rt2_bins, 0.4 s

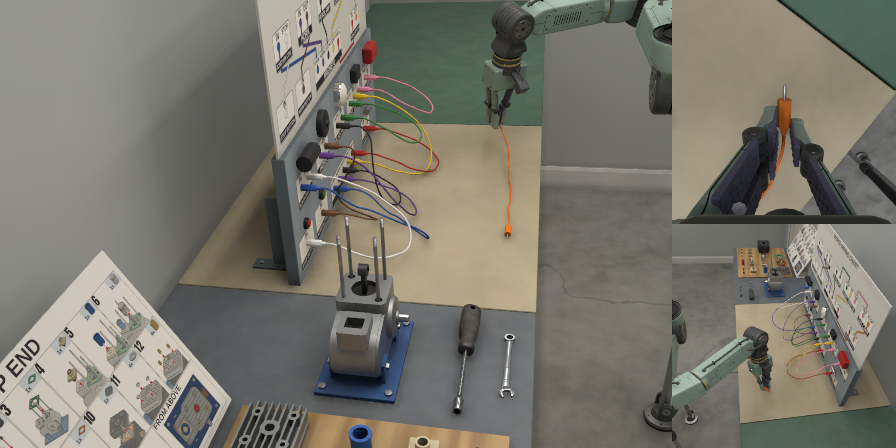R 584 -194 73, 12 -18 -98, -83 -56 0, 11. Base. Camera 513 1501 812, 24 -82 -52, -97 -23 -8

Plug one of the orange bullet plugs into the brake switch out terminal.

0 158 127 123 99 105 227 255 128 128 128
